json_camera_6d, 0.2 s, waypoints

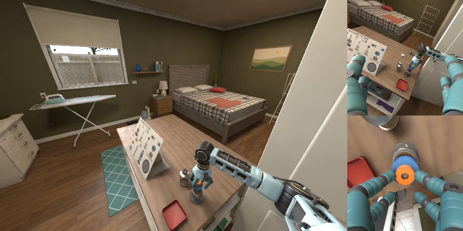R 137 358 601, 0 91 41, 98 -9 20, 24, tips 19 -20 131, 19 20 131, -19 22 131, -19 -22 131. L -305 72 170, 61 -7 79, 79 -2 -61, 112, tips 19 66 131, 19 -66 131, -19 -66 131, -19 66 131. Base. Camera 1518, 0 -91 -42
{"right": {"position": [0.137, 0.358, 0.601], "rotation": [-0.220, -0.405, 0.888, 0.976, -0.091, 0.200], "gripper": 0.024, "thumb": [0.019, -0.020, 0.131], "index": [0.019, 0.020, 0.131], "middle": [-0.019, 0.022, 0.131], "ring": [-0.019, -0.022, 0.131]}, "left": {"position": [-0.305, 0.072, 0.170], "rotation": [-0.059, -0.997, -0.041, 0.791, -0.021, -0.612], "gripper": 0.112, "thumb": [0.019, 0.066, 0.131], "index": [0.019, -0.066, 0.131], "middle": [-0.019, -0.066, 0.131], "ring": [-0.019, 0.066, 0.131]}, "base": [0.000, 0.000, 0.000]}

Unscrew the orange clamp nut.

{"right": {"position": [0.140, 0.357, 0.602], "rotation": [-0.363, -0.386, 0.848, 0.932, -0.151, 0.330], "gripper": 0.026, "thumb": [0.019, -0.021, 0.131], "index": [0.019, 0.021, 0.131], "middle": [-0.019, 0.018, 0.131], "ring": [-0.019, -0.018, 0.131]}, "left": {"position": [-0.305, 0.072, 0.170], "rotation": [-0.059, -0.997, -0.042, 0.791, -0.021, -0.612], "gripper": 0.112, "thumb": [0.019, 0.066, 0.131], "index": [0.019, -0.066, 0.131], "middle": [-0.019, -0.066, 0.131], "ring": [-0.019, 0.066, 0.131]}, "base": [0.000, 0.000, 0.000]}
